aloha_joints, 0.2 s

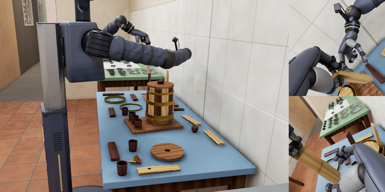R joints 76 1 -76 47 137 -68 -1, 523 169 316, -80 45 -40, 52 85 -10, 54, tips 15 12 124, 24 81 125, 6 81 125, -10 41 65, -22 39 59. L joints 64 64 -36 134 67 -81 32, 471 217 404, 26 0 -97, -87 44 -23, 5, tips 14 -36 124, 25 -55 125, 6 -57 125, -10 -42 56, -22 -41 52. Torso joints 731. Base. Camera -213 -1278 559, 40 87 -27, 91 -41 2
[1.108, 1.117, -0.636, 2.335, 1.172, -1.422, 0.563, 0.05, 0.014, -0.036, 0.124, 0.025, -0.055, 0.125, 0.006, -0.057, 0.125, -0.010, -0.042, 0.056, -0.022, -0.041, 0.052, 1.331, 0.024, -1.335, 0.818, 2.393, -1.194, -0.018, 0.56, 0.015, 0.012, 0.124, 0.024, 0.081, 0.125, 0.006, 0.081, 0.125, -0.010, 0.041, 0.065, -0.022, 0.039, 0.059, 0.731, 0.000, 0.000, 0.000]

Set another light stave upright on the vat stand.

[1.102, 1.107, -0.660, 2.297, 1.118, -1.445, 0.597, 0.00, 0.018, -0.058, 0.116, 0.022, -0.043, 0.121, 0.005, -0.047, 0.120, -0.011, -0.042, 0.056, -0.021, -0.041, 0.052, 1.366, 0.164, -1.393, 0.956, 2.339, -1.111, 0.057, 0.57, 0.015, 0.012, 0.124, 0.024, 0.081, 0.125, 0.006, 0.081, 0.125, -0.010, 0.040, 0.066, -0.021, 0.039, 0.059, 0.732, 0.000, 0.000, -0.001]
